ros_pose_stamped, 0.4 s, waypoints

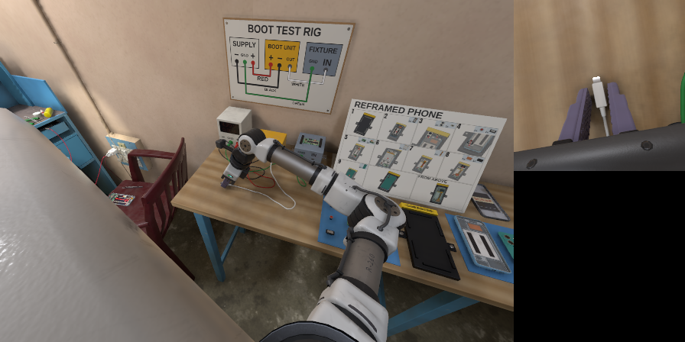R 577 450 15, -17 44 -88, 94 34 -1, 20. Base. Camera 236 50 544, 59 44 -68, 60 -80 0
pose: {position: {x: 0.5773, y: 0.4498, z: 0.0154}, orientation: {x: -0.557, y: -0.795, z: -0.134, w: 0.199}}
gripper: {position: 0.0205}
base: {forward: 0.0000, left: 0.0000, turn_left: 0.000}

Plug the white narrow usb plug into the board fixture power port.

pose: {position: {x: 0.5771, y: 0.4492, z: 0.0144}, orientation: {x: -0.558, y: -0.795, z: -0.135, w: 0.198}}
gripper: {position: 0.0000}
base: {forward: 0.0001, left: 0.0000, turn_left: 0.000}
